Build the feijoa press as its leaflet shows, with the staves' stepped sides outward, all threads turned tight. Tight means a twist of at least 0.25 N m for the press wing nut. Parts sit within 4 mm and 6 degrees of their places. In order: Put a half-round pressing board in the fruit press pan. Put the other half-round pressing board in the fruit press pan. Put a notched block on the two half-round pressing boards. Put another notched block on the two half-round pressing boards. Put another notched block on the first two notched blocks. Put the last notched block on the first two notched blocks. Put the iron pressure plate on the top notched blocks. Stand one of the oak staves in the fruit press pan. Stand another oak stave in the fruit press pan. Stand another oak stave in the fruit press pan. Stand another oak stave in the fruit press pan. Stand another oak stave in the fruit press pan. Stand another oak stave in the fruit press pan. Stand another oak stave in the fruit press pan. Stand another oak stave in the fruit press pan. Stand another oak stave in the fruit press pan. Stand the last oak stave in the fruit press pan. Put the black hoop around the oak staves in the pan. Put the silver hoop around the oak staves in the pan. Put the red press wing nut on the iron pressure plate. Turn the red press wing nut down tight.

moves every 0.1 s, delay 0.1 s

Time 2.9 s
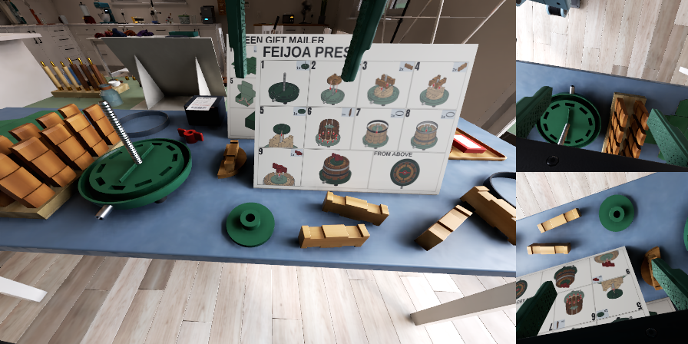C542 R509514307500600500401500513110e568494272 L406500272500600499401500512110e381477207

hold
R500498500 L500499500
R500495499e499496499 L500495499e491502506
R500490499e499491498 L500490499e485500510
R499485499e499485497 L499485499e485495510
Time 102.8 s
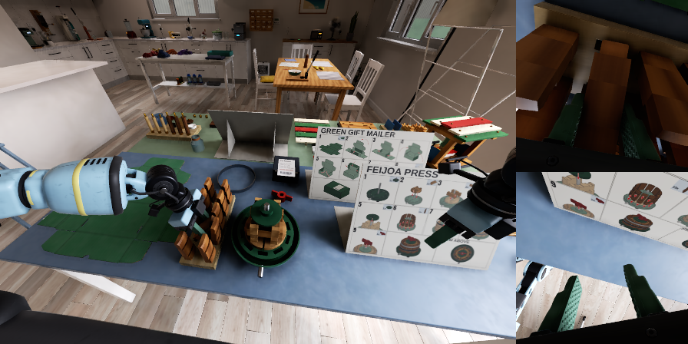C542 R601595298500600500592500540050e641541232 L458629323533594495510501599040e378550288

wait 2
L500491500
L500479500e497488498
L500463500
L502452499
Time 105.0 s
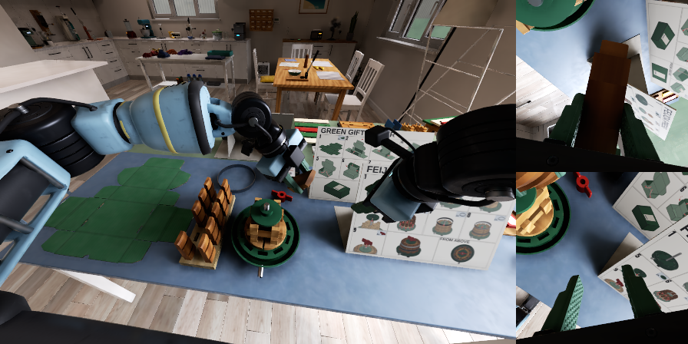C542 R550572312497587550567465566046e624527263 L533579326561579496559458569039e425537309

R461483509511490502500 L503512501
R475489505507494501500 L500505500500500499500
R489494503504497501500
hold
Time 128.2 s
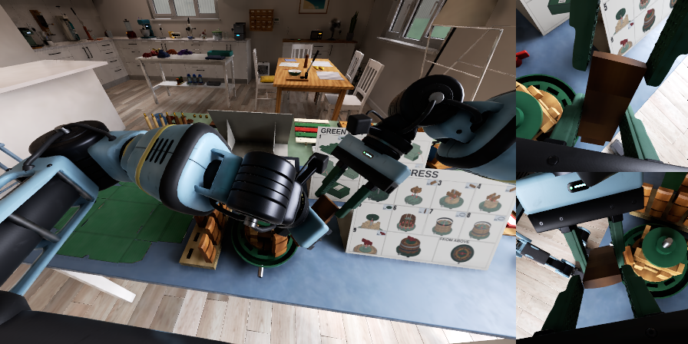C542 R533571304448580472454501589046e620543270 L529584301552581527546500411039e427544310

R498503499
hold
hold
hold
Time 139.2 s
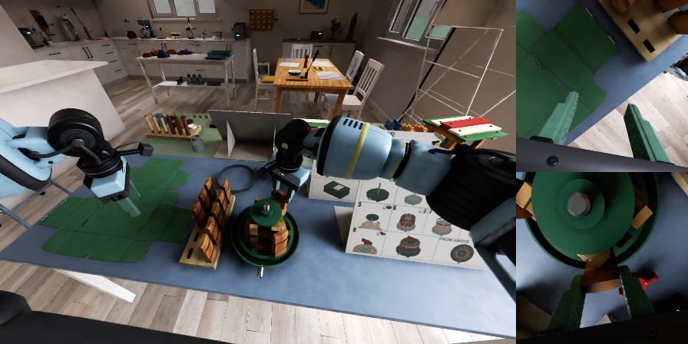C542 R518609340496600499426498568039e580547293 L417595321500600500546500411054e362545268

hold
hold
hold
hold
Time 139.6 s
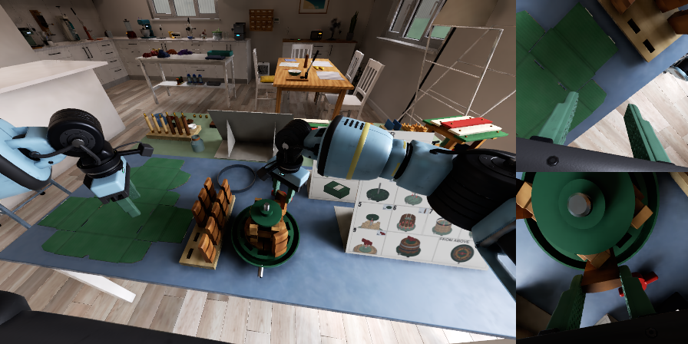C542 R518609340496600499427498568039e581547293 L417595321500600500546500411054e362545267

R499500499499500501500
R498499498
R497498497
R497499497
R497502497
R498504498
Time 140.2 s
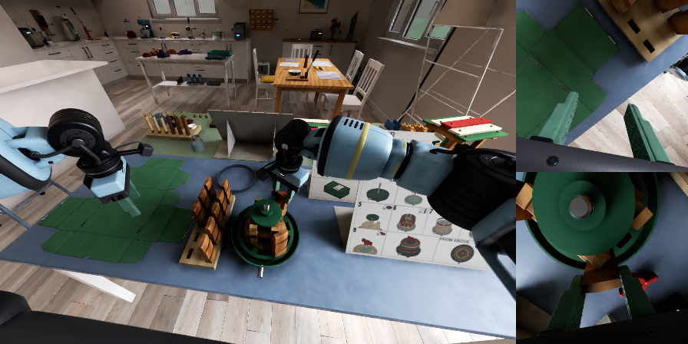C542 R518609339497600500427498568039e581547293 L417595321500600500546500411054e362545267

R500500500500500500500
R499500499499500501500
hold
hold
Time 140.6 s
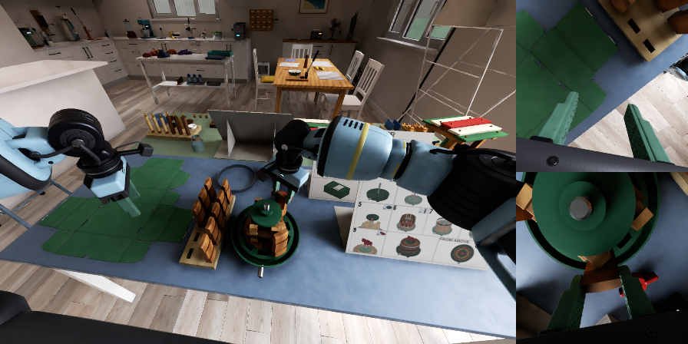C542 R518609339496600500427498568039e581547293 L417595321500600500546500411054e362545267

hold
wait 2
R498500498498499502500
R498499498498499503500
R498498499498499504500
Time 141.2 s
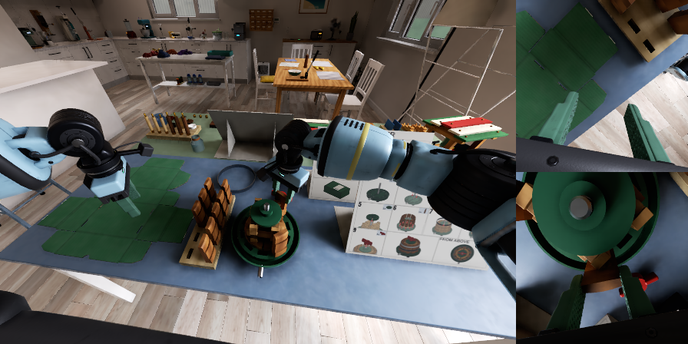C542 R518609339496600499426498567039e581547293 L417595321500600500546500411054e362545267

R498498499498499504500
R498499500498499504500
R498501500
R498503499
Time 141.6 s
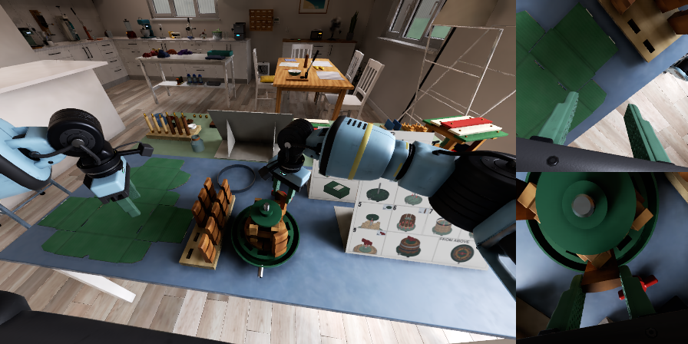C542 R518608340493600498426496567039e582548293 L417595321500600500546500411054e362545267

R498504499499500502500
R500500500500500500500
R499500500499500501500
hold
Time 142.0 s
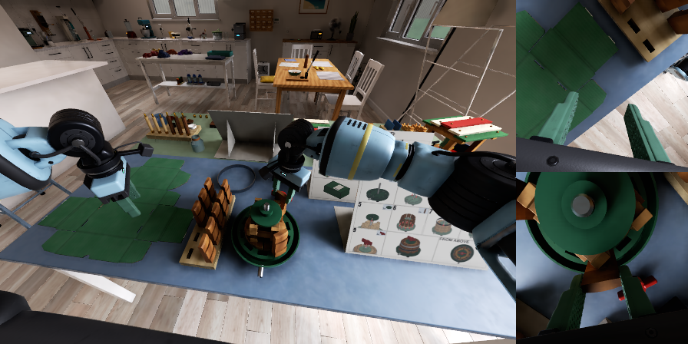C542 R518609340493600497426496567039e582548293 L417595321500600500546500411054e362545267

hold
R499500499
hold
hold
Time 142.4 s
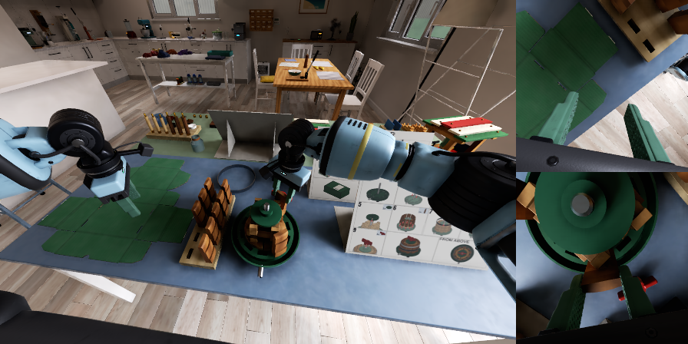C542 R518609340492600497426496567039e582548293 L417595321500600500546500411054e362545267

R499500499499500502500
hold
R499501499
R498503499
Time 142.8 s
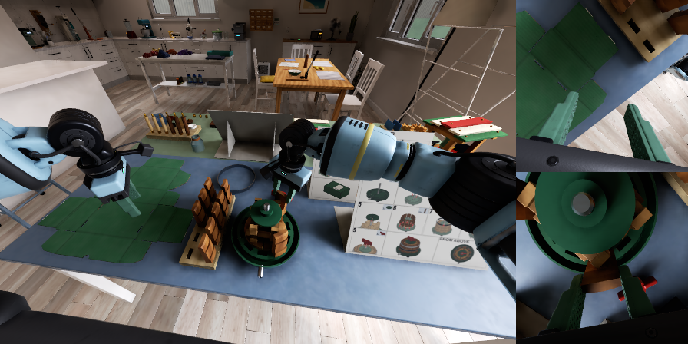C542 R518609340492600497426496567039e582548293 L417595321500600500546500411054e362545267

R498506499
R500500500500500500500
R499500499500500501500
hold
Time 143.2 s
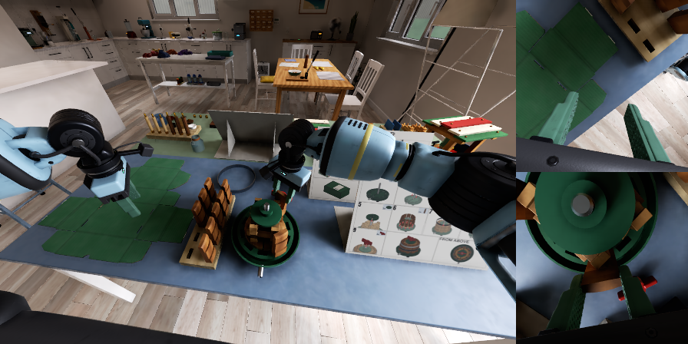C542 R518609340492600498426495567039e582548293 L417595321500600500546500411054e362545267

hold
R499500500
hold
hold
R499499499499500501500
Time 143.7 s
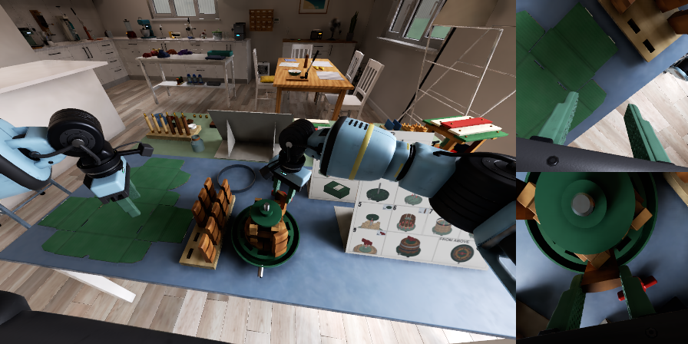C542 R518609340492600497426496567039e582548293 L417595321500600500546500411054e362545267

R499498499499501500500
R500497499499502499500
R500497499499502498500
R501498500499502498500
R501499500498502497500
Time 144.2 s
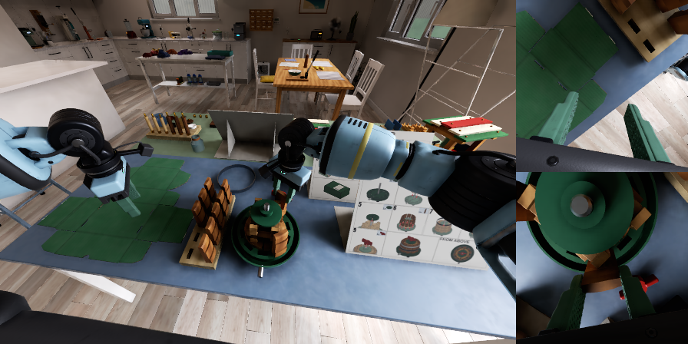C542 R518608339494600497427498568039e581547293 L417595321500600500546500411054e362545267

R501501500499502498500
R500504500
R501505500
R501505500
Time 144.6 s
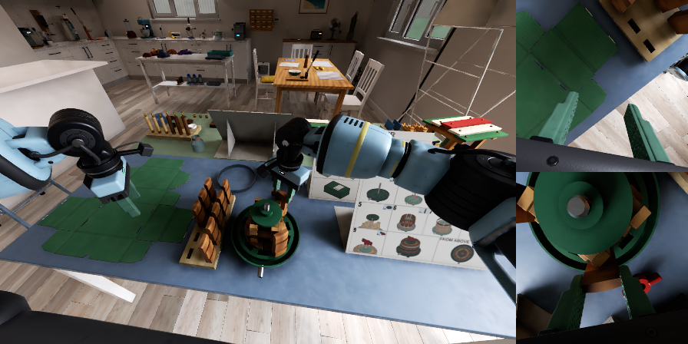C542 R518609340496600496429500570039e580547293 L417595321500600500546500411054e362545267

R500507501
R500500500
hold
hold
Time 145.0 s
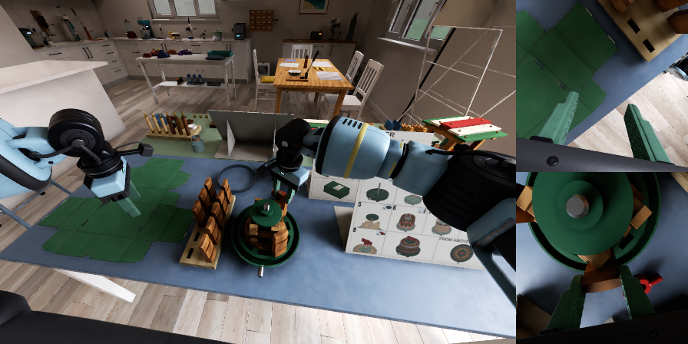C542 R518609339496600496429500570039e580547293 L418595321500600500546500411054e362545268

hold
hold
hold
R501499501
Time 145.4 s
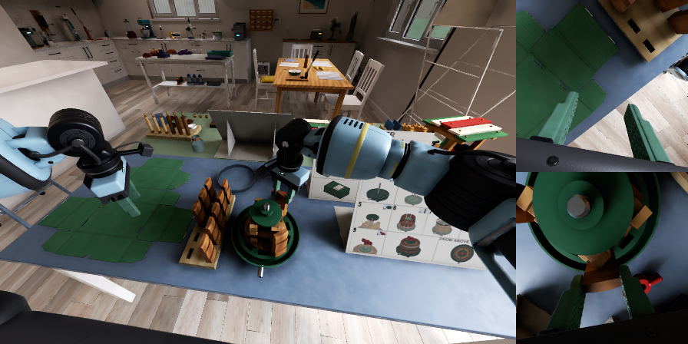C542 R518609339496600496429500570039e580547293 L418595321500600500546500411054e362545267

R501497501500500499500
R501496501
R501497501501500498500
hold
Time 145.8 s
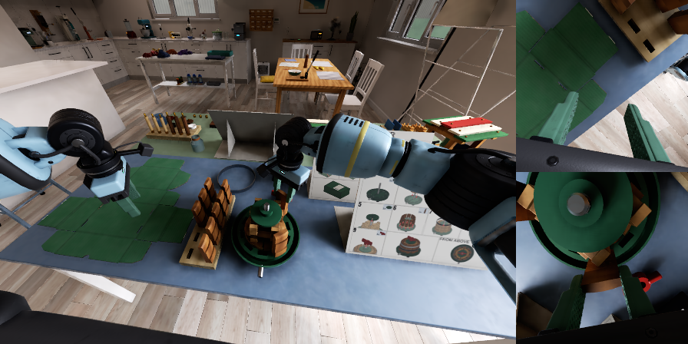C542 R519608340497600497429501570039e580546293 L417595321500600500546500411054e362545267

hold
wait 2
R500502499
R500504499
R500506500
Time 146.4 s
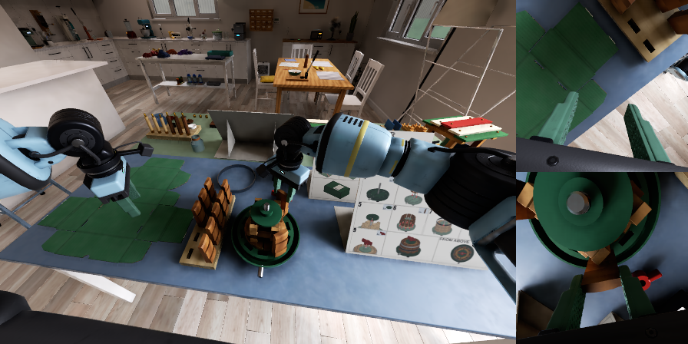C542 R519608340498600497429501570039e580547293 L417595321500600500546500411054e362545267

R500506500
R499506500
R500505500
R500505500
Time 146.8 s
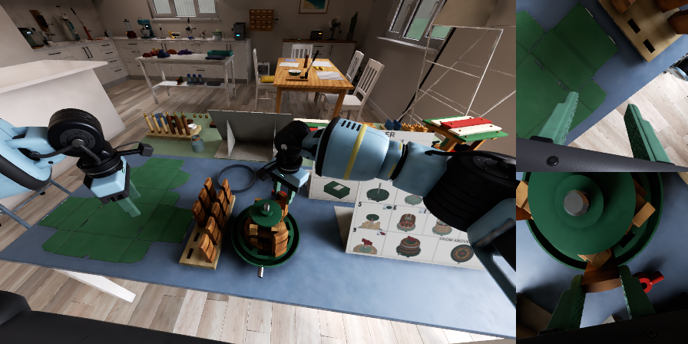C542 R518611340498600497429501570039e580548293 L417595321500600500546500411054e362545267

R500505500
R500505500
R500503500
hold
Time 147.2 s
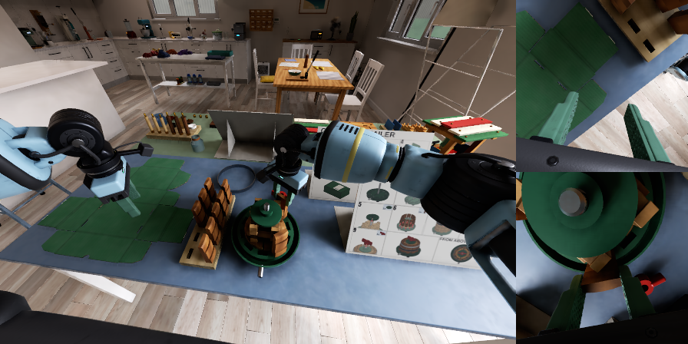C542 R519613340498600497429501570039e579549293 L417595321500600500546500411054e362545267

hold
R500500500500500500510
R500500500500500500509
hold
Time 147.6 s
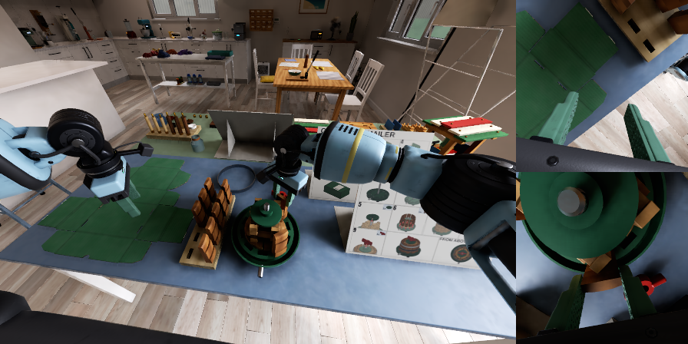C542 R519613340498600497429501570049e579549293 L417595321500600500546500411054e362545267

hold
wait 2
R500491499 L508503504500505500492
R501480499500501500500 L518508509500510500500
R508464497500504500500 L533515517500519500500
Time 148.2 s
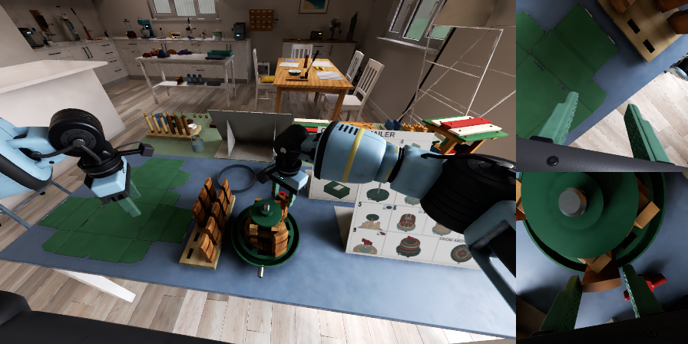C542 R519610340498600497429501570048e580547293 L420596322500600500542500409046e364546271

R518455492500509500500 L545521524500526500500
R535465483501519500500 L552523527500529500500
R550482475501528500500 L550523525501528500500
R558495471500532500500 L539517519501522500500e530506528
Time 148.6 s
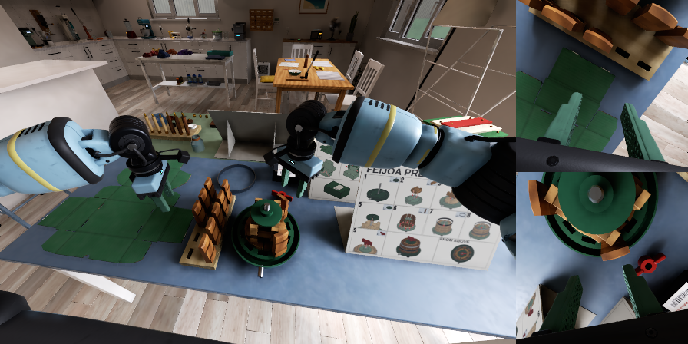C542 R529595334498600498445500583048e596540287 L439604332500600499505499400046e379551288

R559498470500533499500e556495466 L525511512501514500500e520502517
R559500470500533499500e552496462 L511504507501507500500
R559500470500533499500e549498458 L503502502
R560502470499533500500e545501455
